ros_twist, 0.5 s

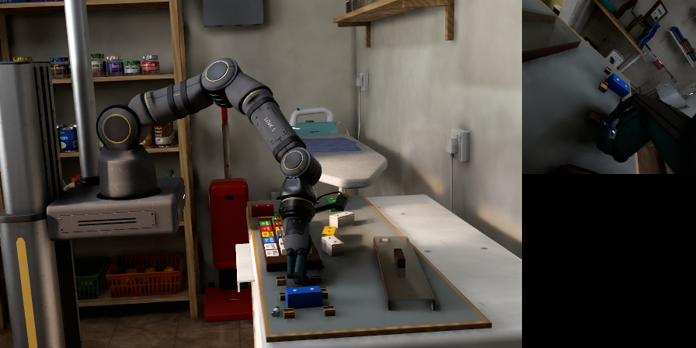R 414 -399 7, 0 0 -100, -30 -95 0, 0, tips 15 30 89, 16 47 91, 6 36 58. Base. Camera 304 -1425 399, 5 98 -18, 100 -6 -4

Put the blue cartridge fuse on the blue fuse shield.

twist: {linear: {x: 0.001, y: 0.008, z: 0.091}, angular: {x: 0.00, y: 0.00, z: 0.04}}
gripper: {position: 0.000}
thumb: {thumb_x: 0.000, thumb_y: 0.000, thumb_z: 0.000}
index: {index_x: 0.000, index_y: -0.002, index_z: 0.001}
middle: {middle_x: 0.000, middle_y: 0.000, middle_z: -0.006}
cmd_vel: {linear: {x: 0.000, y: 0.000}, angular: {z: 0.000}}
